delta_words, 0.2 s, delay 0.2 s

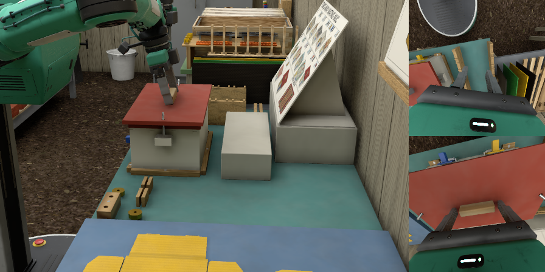R -87 398 1321, 25 97 -3, 8 1 100, 98. L -129 343 1643, 0 100 0, 41 0 91, 43. Base. Camera 1344, 0 36 93, 100 0 0

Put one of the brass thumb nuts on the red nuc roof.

R left 4 up 60 near 10 tipnear 1 ccw 3 tipleft 1 L right 0 B500500500
